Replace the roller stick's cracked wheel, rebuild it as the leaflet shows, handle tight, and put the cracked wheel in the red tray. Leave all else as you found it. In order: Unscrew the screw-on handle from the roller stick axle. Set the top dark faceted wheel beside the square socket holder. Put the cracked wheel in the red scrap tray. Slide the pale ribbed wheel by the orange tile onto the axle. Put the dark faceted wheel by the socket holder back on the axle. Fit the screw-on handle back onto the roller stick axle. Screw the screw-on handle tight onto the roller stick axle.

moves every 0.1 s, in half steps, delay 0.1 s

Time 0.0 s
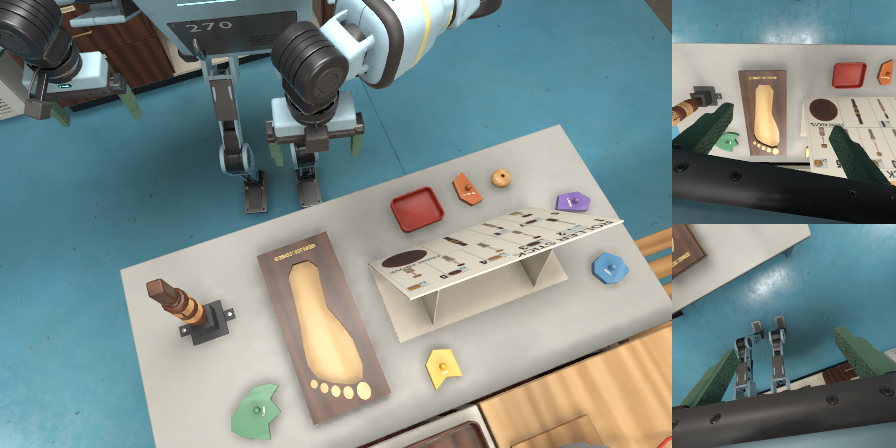C569 R400672366501600499401500487110e327631389 L494666344500600500599500514110e549626395

hold
E510501
E535503
E568505
E595507
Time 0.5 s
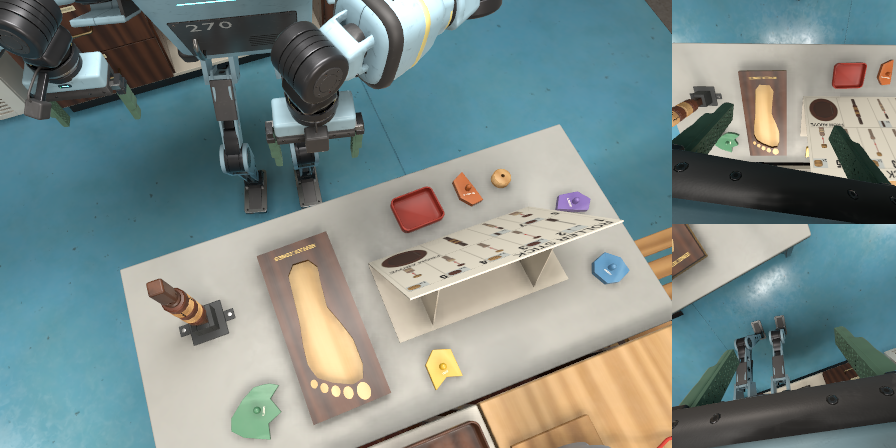C569 R400672366501600499401500487110e327631389 L494666344500600500599500514110e549626395

E605508
E594507
E564505
hold
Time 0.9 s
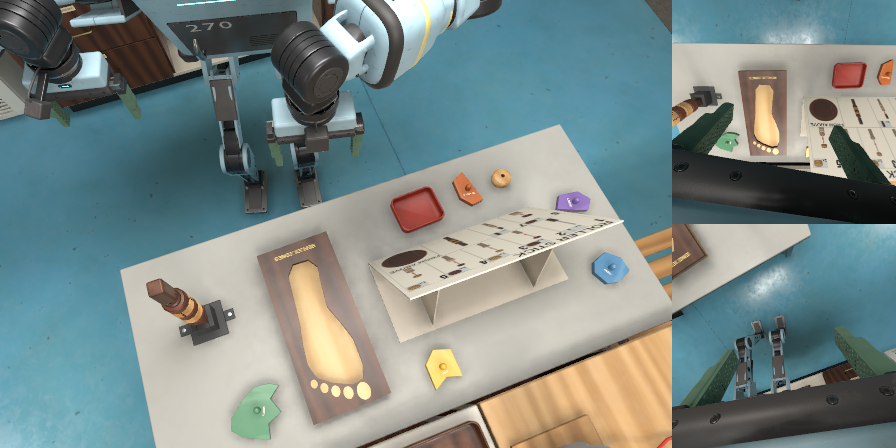C569 R400672366501600499401500487110e327631389 L494666344500600500599500514110e549626395

hold
hold
hold
hold
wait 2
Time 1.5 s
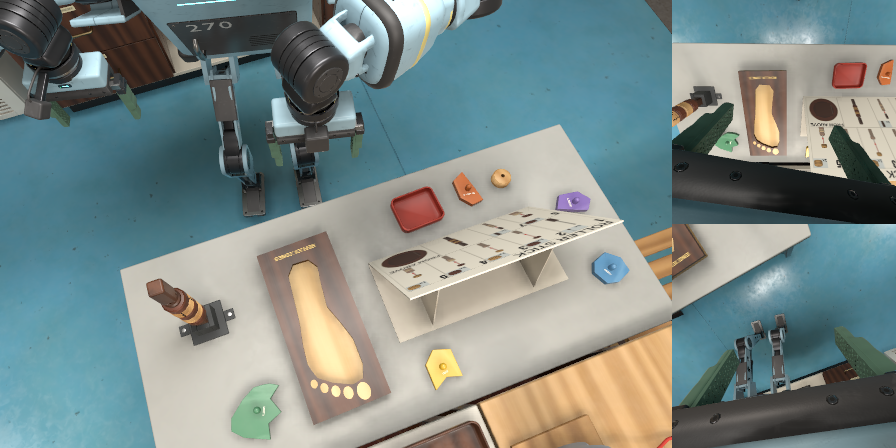C569 R400672366501600499401500487110e327631389 L494666344500600500599500514110e549626395

B505496507
B515489520
B527481535
B537476546
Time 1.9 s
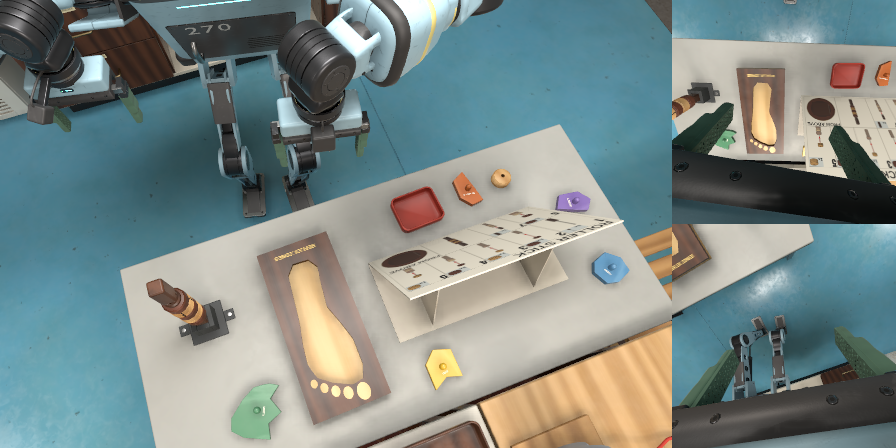C569 R402672361500600499401500484110e327631383 L496666343500600499598501517110e549626395

B541474550
B538475548
B531479540
B520486527
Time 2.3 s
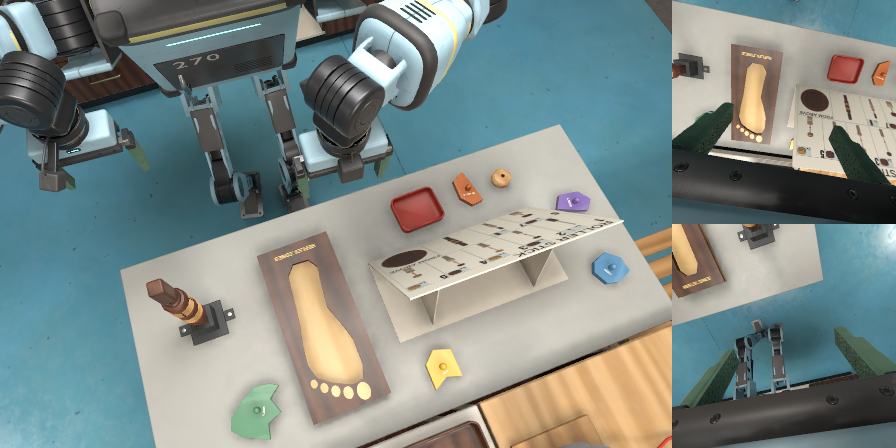C569 R408673336501600500405501470110e332631350 L505667332500600500595500531110e550626393

hold
hold
hold
hold
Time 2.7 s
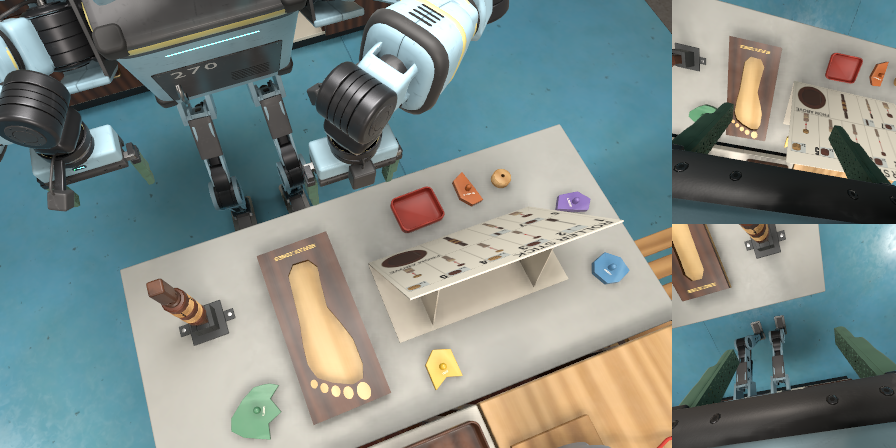C569 R411672333501600500406500467110e335631339 L507666331500600500594500534110e550626392

hold
hold
hold
hold
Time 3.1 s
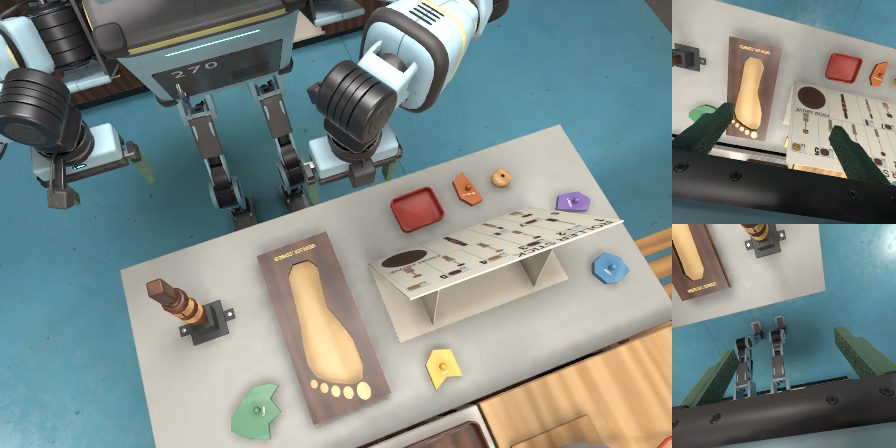C569 R411673333501600500406500467110e335631339 L507666331500600500594500534110e550626393

R506502489500512500460 L494506498502488507460
R510504477500526500460 L489514492505478514460
R514506471500534500460 L488518489505472516461
R514506471500536500467 L487516490507468518500
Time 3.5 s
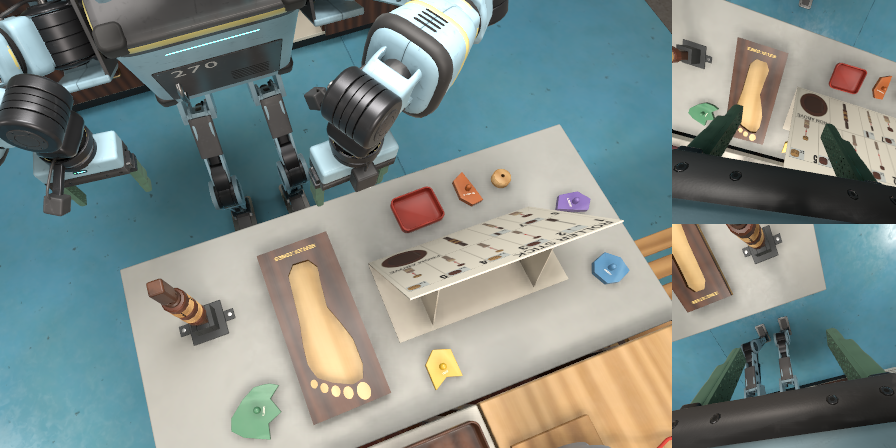C569 R412673330501600500402501479086e336631339 L506668330493600502590505544083e551627392

R514506471500536500500 L486516492507468518500
R514506471500536500500e516490495 L484516491507468518500
R516506469500536500500 L484518491507468518500
R516506469499536502500 L486516489506468519500
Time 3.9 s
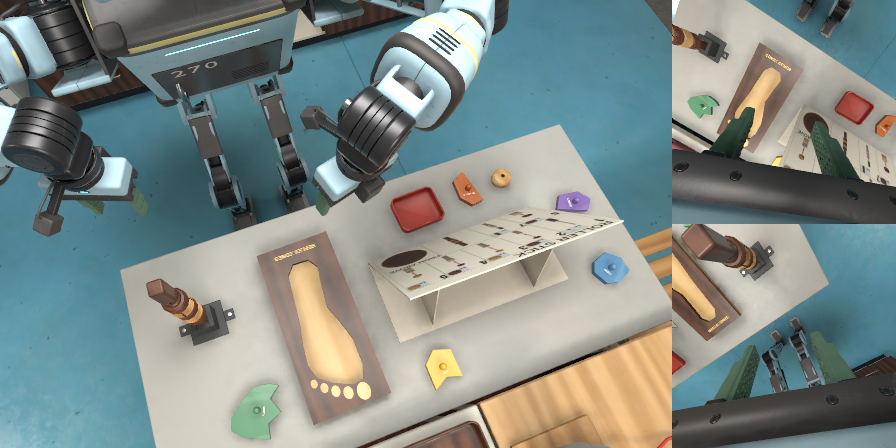C569 R415674323500600500400500506060e339630337 L503672328480598504575513565066e552631391

R513506470500536500500 L486518489506468519500
R514506471500536500500 L486516489506468519500
R516506469500536500500 L486516489507468518500e509510504
R516506469498536499500 L484516488507470518500
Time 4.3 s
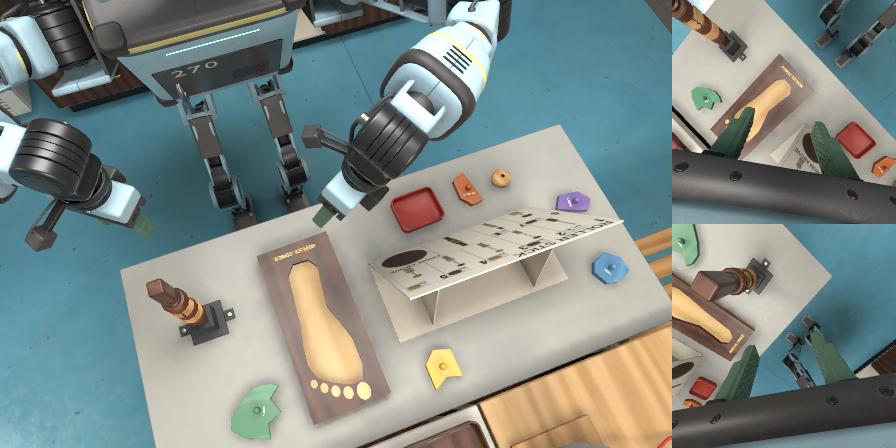C569 R418676317500600500405500532060e343629335 L500675326466594501555519581066e554635391

R516506469498536499500 L484516488506470519500
R513506470499536502500e521490496 L487516488506468519500
R514506471499536502500e524488495 L487516488507468520500
R514504471500536500500 L487516488508468519500
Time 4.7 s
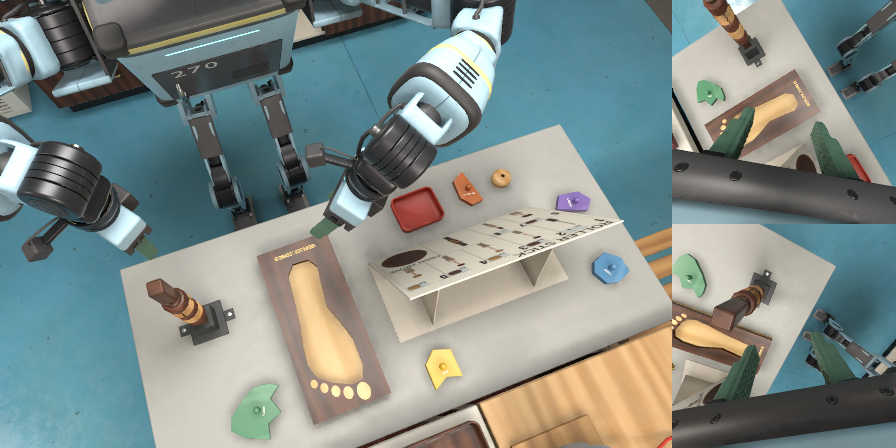C569 R421677310500600500418500557060e348628333 L496679323453588497532521593066e557638392

R516506469500536500500 L487516488507468518500
R514506468500536500500 L487516488507468518500
R514506471500536500500 L488514486506468519500
R514506471500536500500 L488514486506468519500
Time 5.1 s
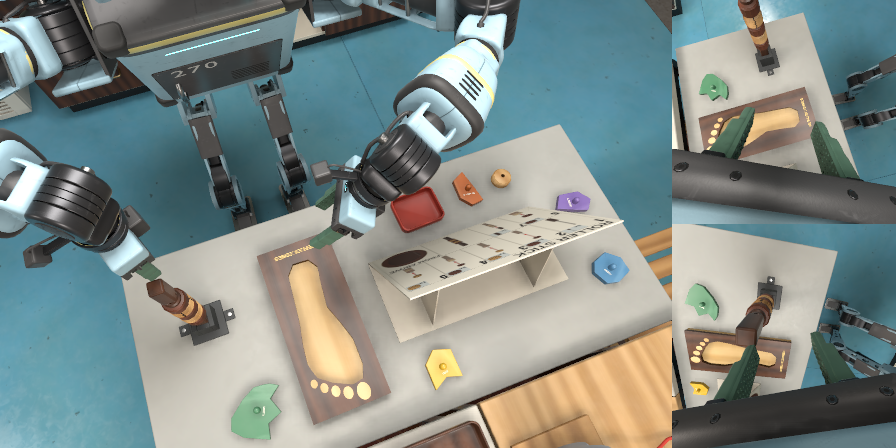C569 R425678303500600500436500577060e353628332 L493682320443582489506518598066e560642394

R514506471500536500500 L488514486507468518500
R514504471498534499500e526494495 L488514486507470518500
R512504474497530500500e525492496 L488516486506470519500
R510504480499524502500 L490516487506468519500
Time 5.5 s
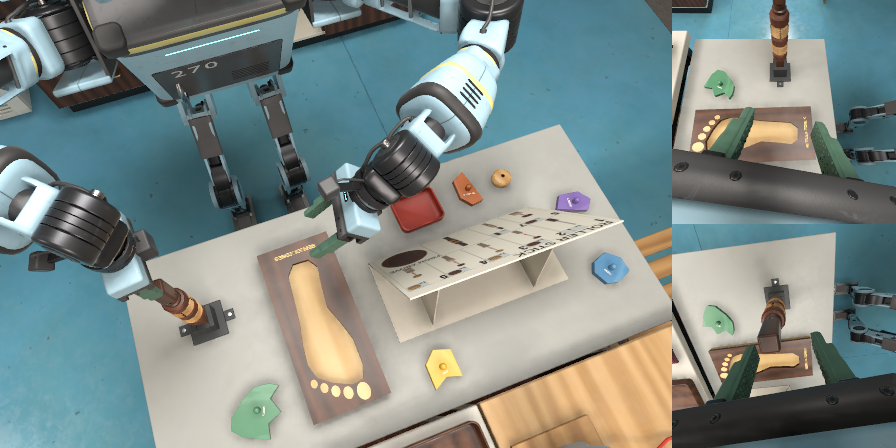C569 R428679297500600500458500591060e358627330 L491685317436574479481512597066e562645396

R507502488500514500500 L491514486507468518500e510502510
L490514487507468518500
L490512487505472516500
L493510490503478512500
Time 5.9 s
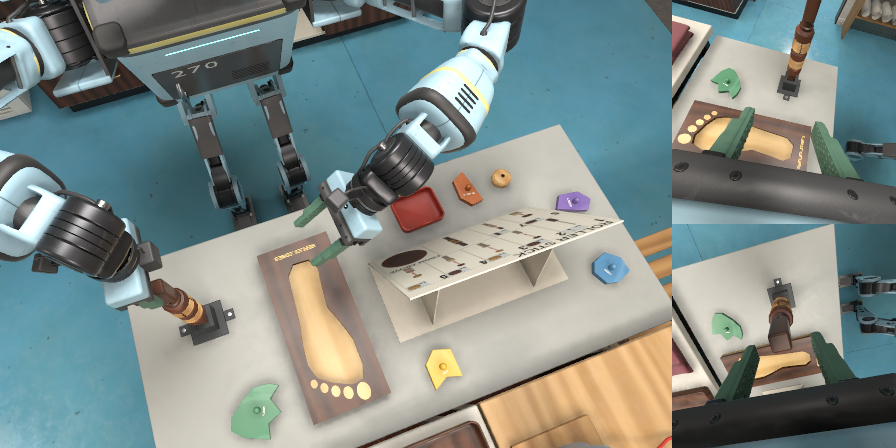C569 R429679295500600500467500594060e360627330 L489688314434567466457503590066e564647398

L496508495502488507500
hold
L500500500
hold
R500502500500500500486
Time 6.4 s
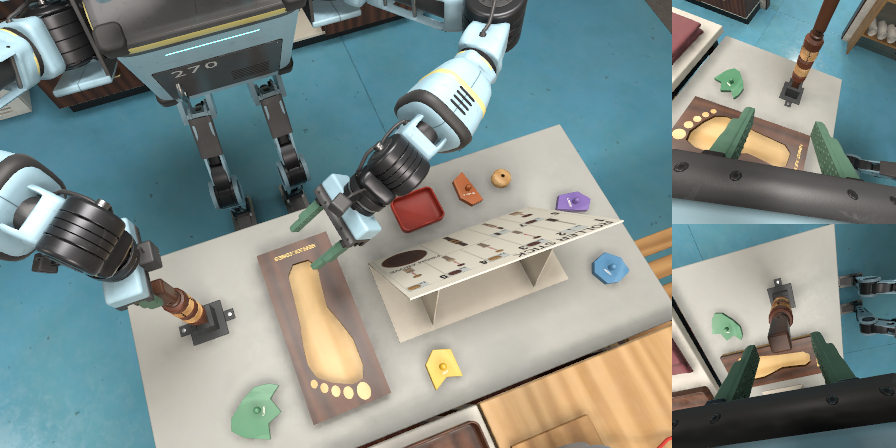C569 R429679295500600500466500594060e360627330 L488690313433564462451500587066e565648399

R501518496
R503536492
R502550494
R501556498
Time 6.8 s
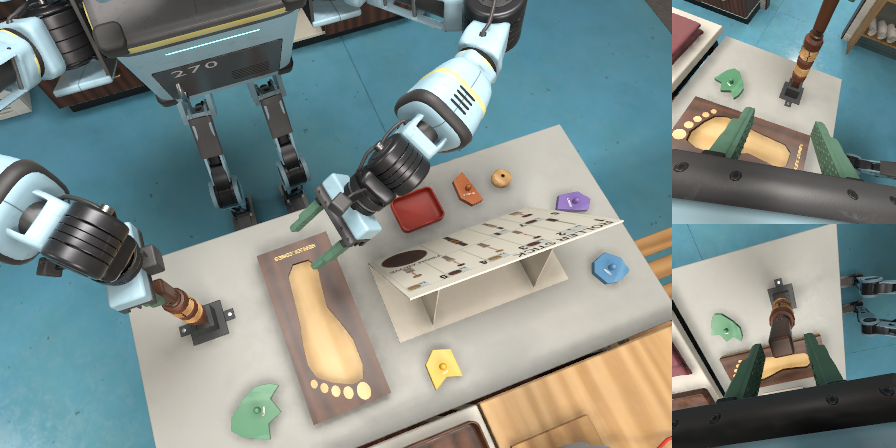C569 R429683294500600500466500594046e360629329 L488689313433564462451500587066e565648399

R500548500
R499532502
R500516500
hold
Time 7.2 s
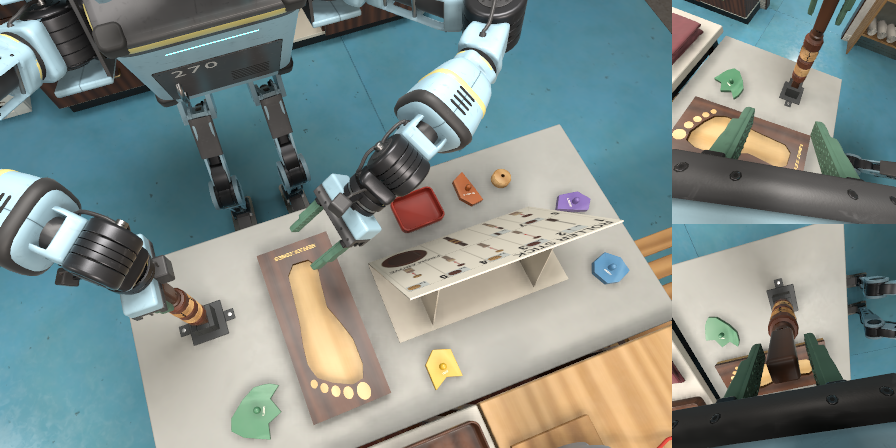C569 R429693294500600500466500594046e360633327 L488690313433564462451500587066e565648398

hold
R500500500500500500469
hold
hold
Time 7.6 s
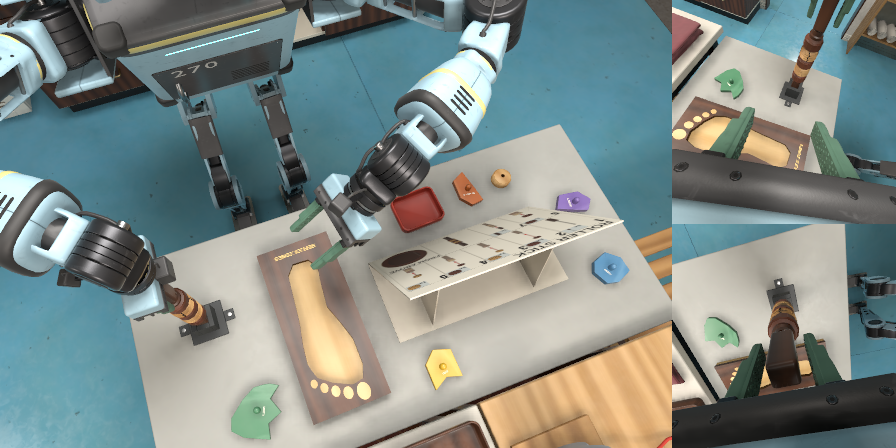C569 R429694294500600500466500594037e360633327 L488689313433564462451500587066e565648398

hold
hold
hold
R500498500500460500500e500500500
R500498500500420500500
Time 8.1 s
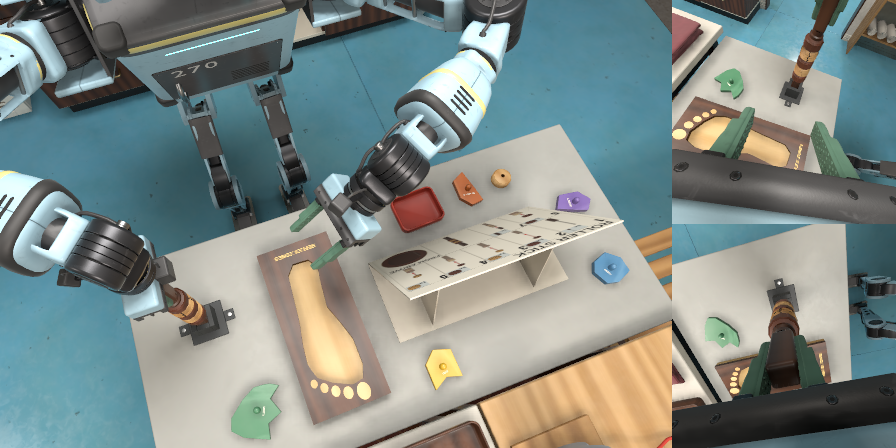C569 R429694294500600500466500594025e360633327 L488690313433564462451500587066e565648398

R500498503503404500500
R499498502503400500500e498512496
R499498502503402500500
R500498503503404500500
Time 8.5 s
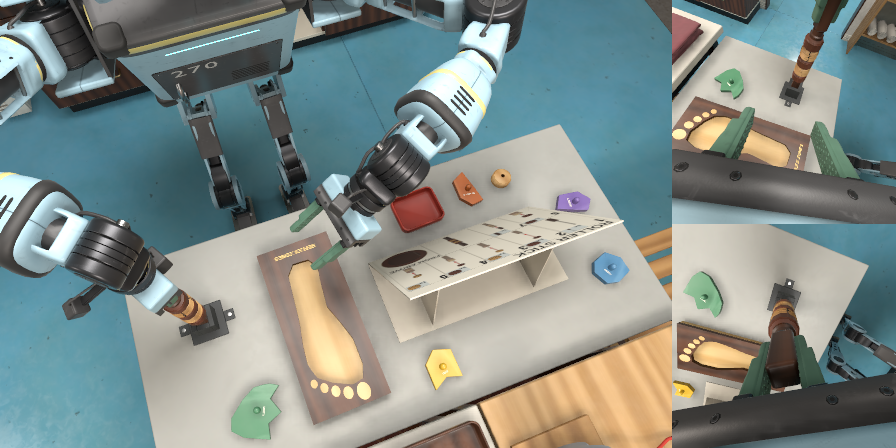C569 R429694294500600499416500555025e359635326 L488690313433564462451500587066e565648398

R500498503503404500500e500510497
R499498502503404500500
R500498503503402500500
R500498503502402501500
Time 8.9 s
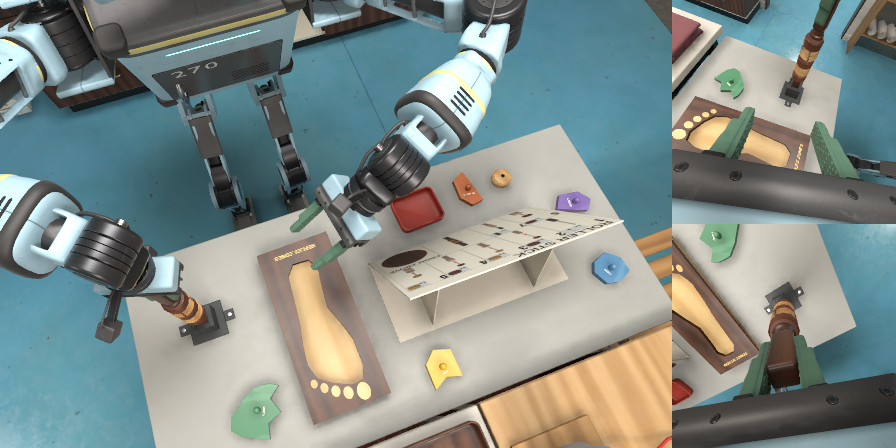C569 R429694294500600499401500486025e358638326 L488690313433564462451500587066e565648398

R502498501502404501500e502508497
R500500500502410501517
R499500502502444501500
R499500502502478501500
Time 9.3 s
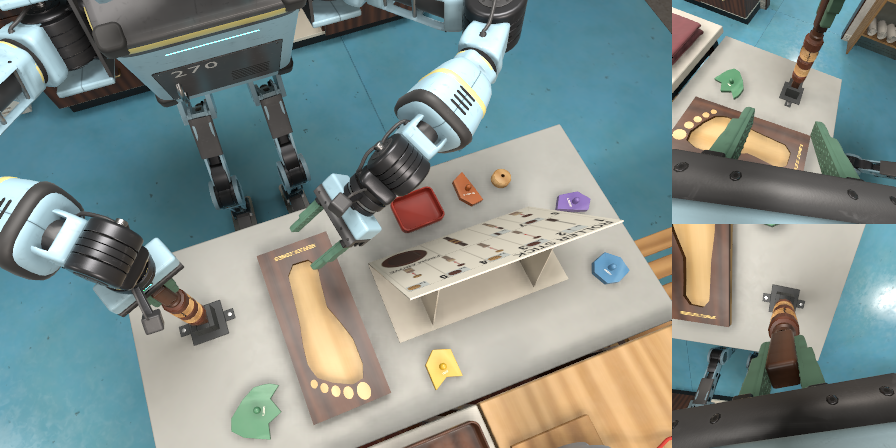C569 R429694294501600499433500426026e358640325 L488689313433564462451500587066e565647399

hold
R500500500502508501500
R500500500500544500500
R500500500500584500500e503488502
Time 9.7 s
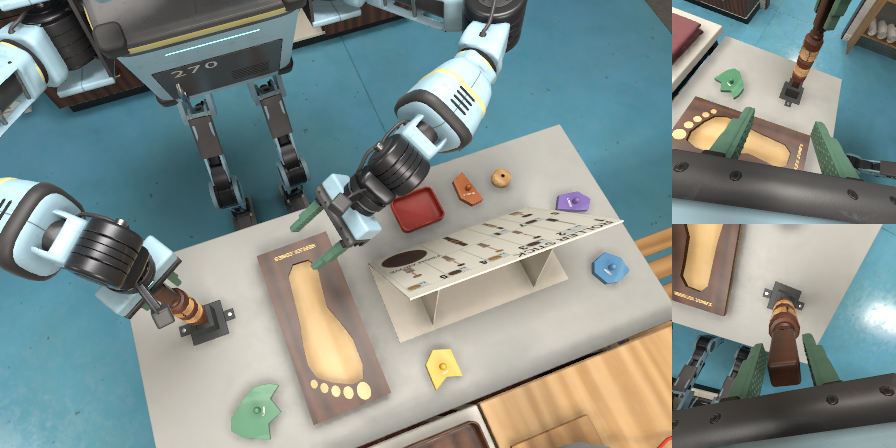C569 R429694294500600500439500421042e358641325 L488690313433564462451500587066e565648398

R500500500500602500500
R500500500500606500500
R500500500499606502500e502486504
R500500500499606502500
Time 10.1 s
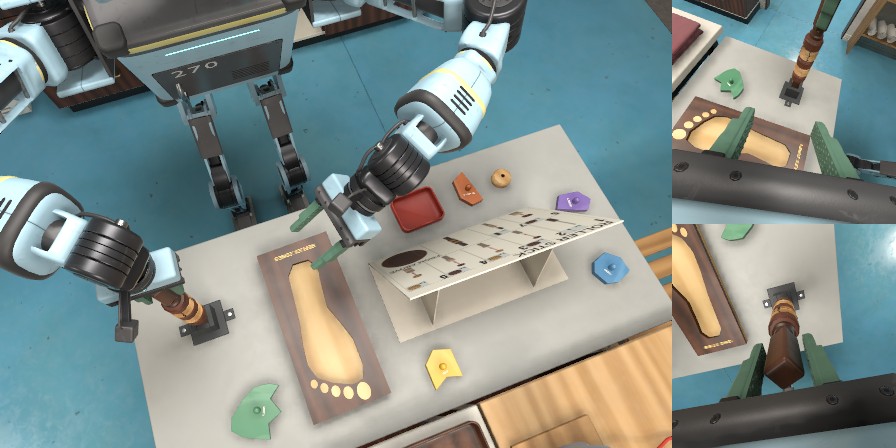C569 R429694294500600500403500477042e359639325 L488690313433564462451500587066e565648398

R500500500500606500500e504482505
R500502500500606500500
R498498499500604500500
R500500500500606500500
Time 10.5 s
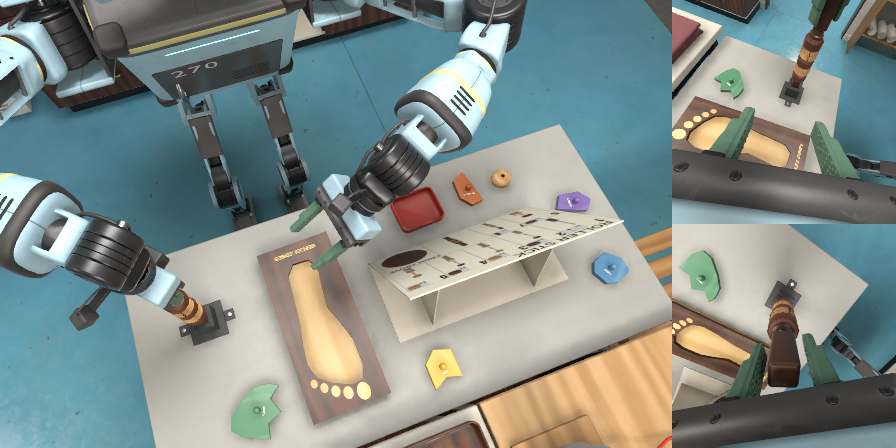C569 R429694294500600500415500553042e359635326 L488690313433564462451500587066e565648398

R500500500499606502500e505480506
R500500500499604502500
R500498500500606500500
R500500500500606500500e506484505
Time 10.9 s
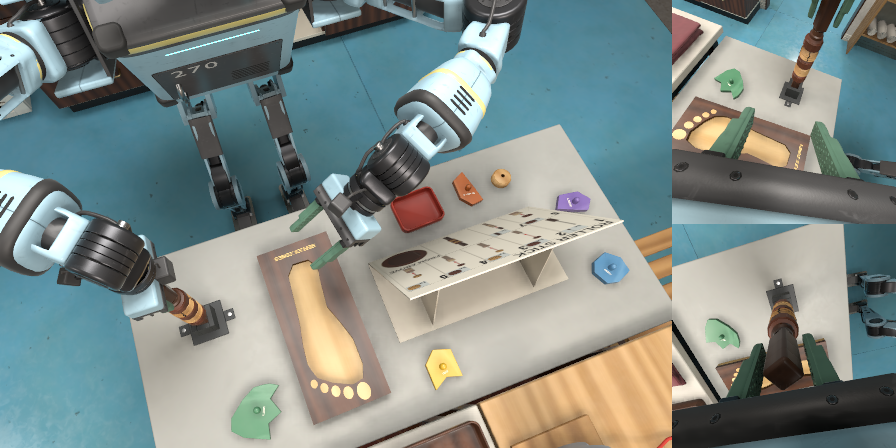C569 R429694294500600500477500597042e360632327 L488689313433564462451500587066e565648398

R500500500499604502500
R500500500499604502500
R500500500500606500500e507480508
R500500500499606502500e504488505
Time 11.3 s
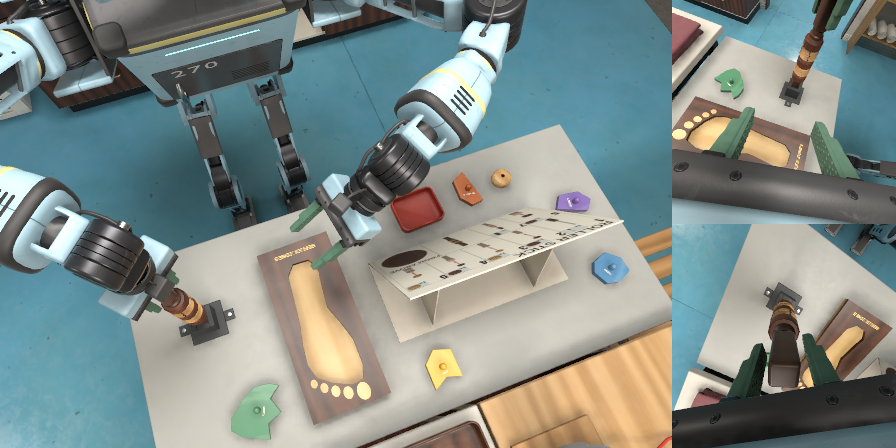C569 R429694294500600500553500585042e361629329 L488689313433564462451500587066e565648398

R500500500499606502500
R500500500500606500500
R500498500500606500500e497506498
R500500500499606502500
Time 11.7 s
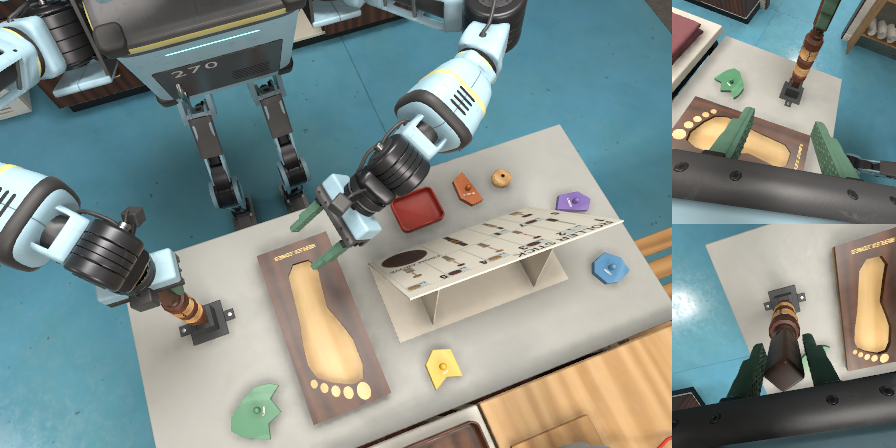C569 R429694294500600500597500523042e362626330 L488690313433564462451500587066e565648398

R498502499499606502500
R500500500499598502500e501502498
R502500501500560500500
R500500500500522500500
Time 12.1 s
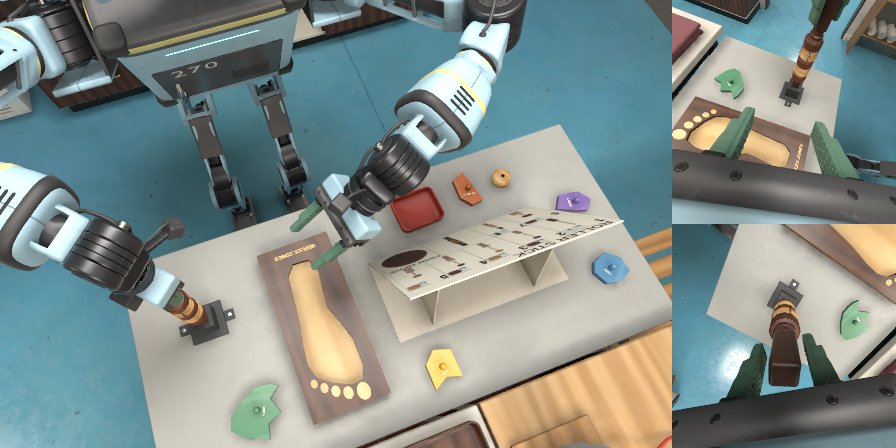C569 R429693294500600500586500449042e362627329 L488689313433564462451500587066e565648398

hold
R500500500500500500473
hold
hold
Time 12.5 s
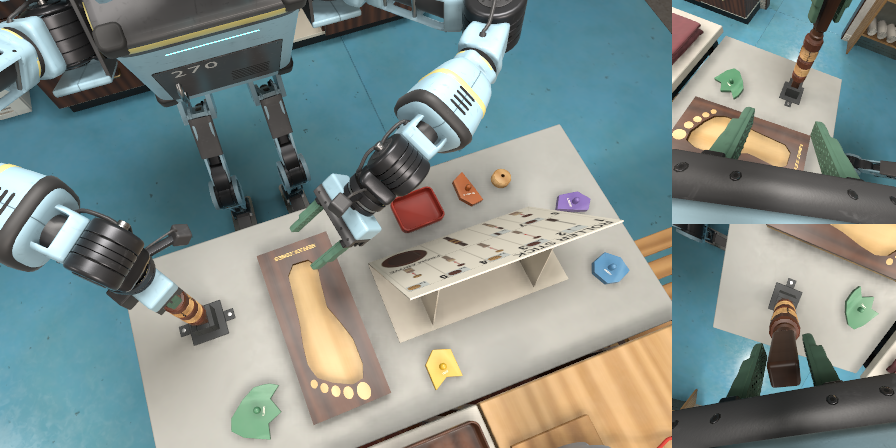C569 R429693294500600500580500440040e362627329 L488689313433564462451500587066e565648398

hold
R500500500500492500500
R500500500500456500500
R500498500500418500500
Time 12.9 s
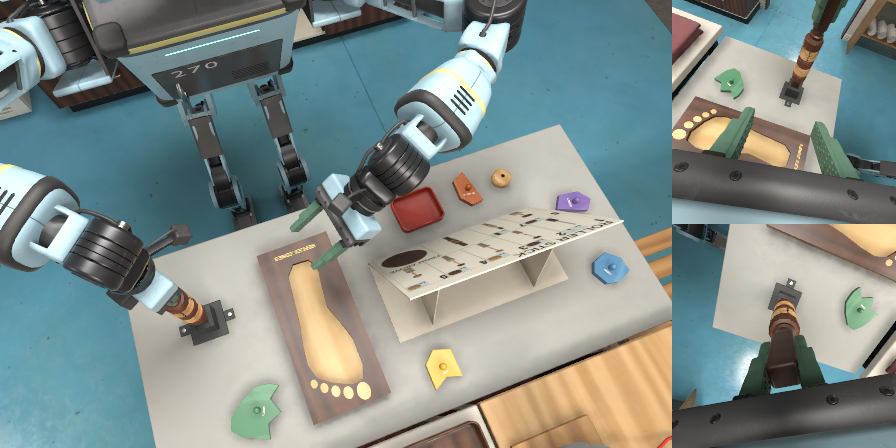C569 R429694294500600500582500442025e361628329 L488690313433564462451500587066e565648398

R500498500500398500500
R500498500500394500500
R500498500501394498500
R500498500501396498500e495512496
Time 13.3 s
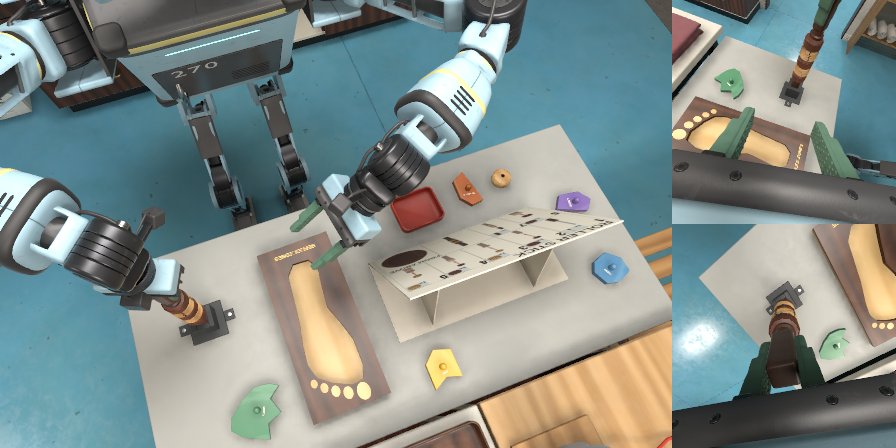C569 R429693294500600500600500507025e360632328 L488690313433564462451500587066e565648398

R500498500500394500500
R500498503500394500500
R499498502503394500500
R500498500503394500500e501512496
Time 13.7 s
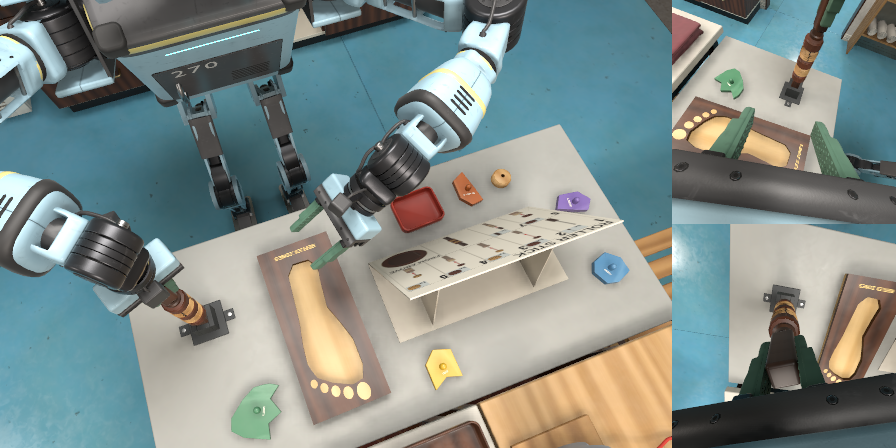C569 R429693294500600499566500575025e359635327 L488689313433564462451500587066e565648398

R500498500503394500500
R500498503503394500500
R500498503503394500500e501512496
R499498502503394500500
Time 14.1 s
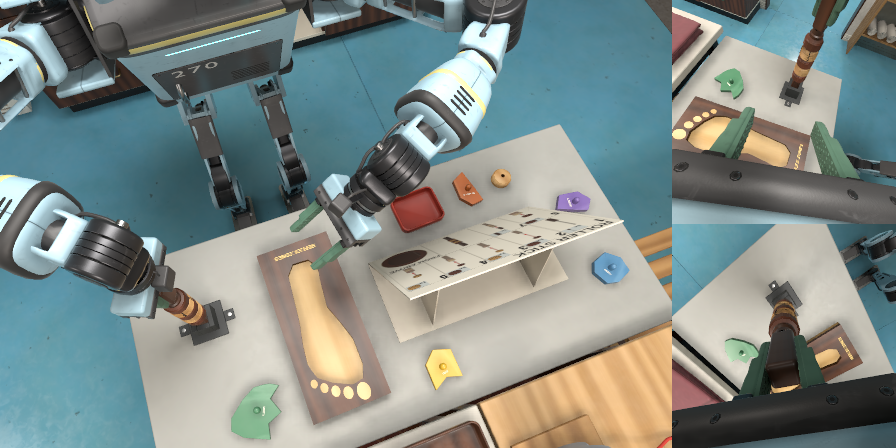C569 R429693294500600500493500600025e359638326 L488690313433564462451500587066e565648398

R499498502503394500500
R500498503503394500500e502508497
R500498503502394501500
R500498503502394501500
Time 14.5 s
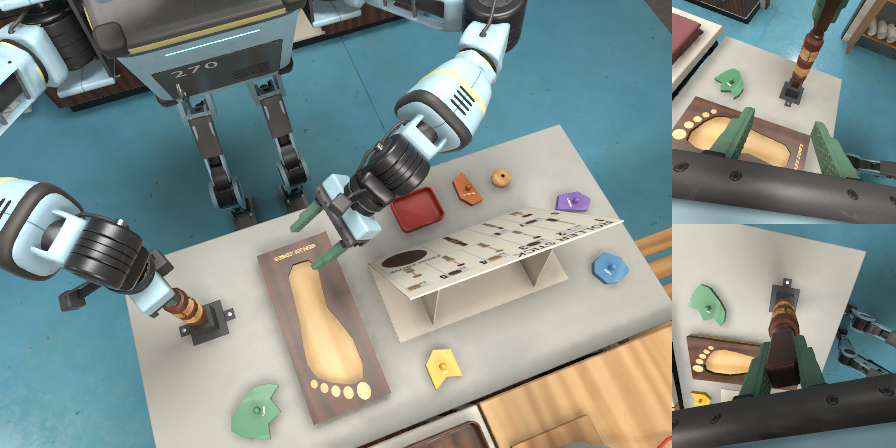C569 R429693294500600499425501566025e358640325 L488690313433564462451500587066e565648399

R499498502503394500500
R500498500503394500500e505506496
R500498500502394501500
R500498503502394501500
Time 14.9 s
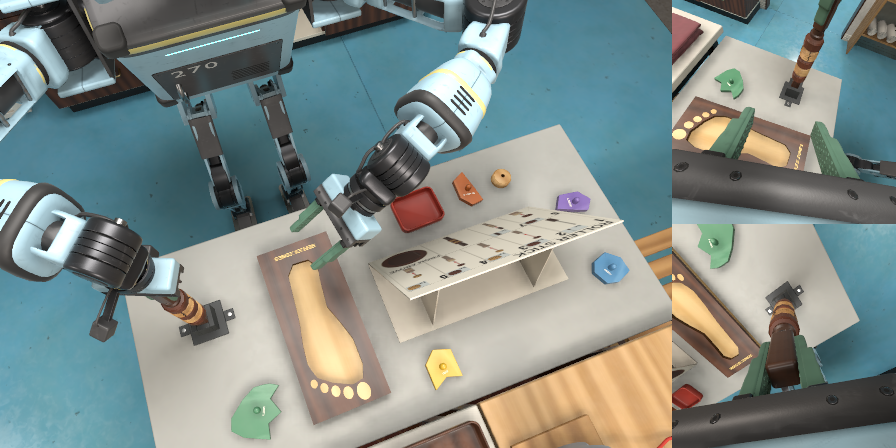C569 R429693294501600499400500493025e358643324 L488689313433564462451500587066e565648398

R499500502502394501500
R499500502502402501500e501506498
R499502502502438501500
R499500502502478501500
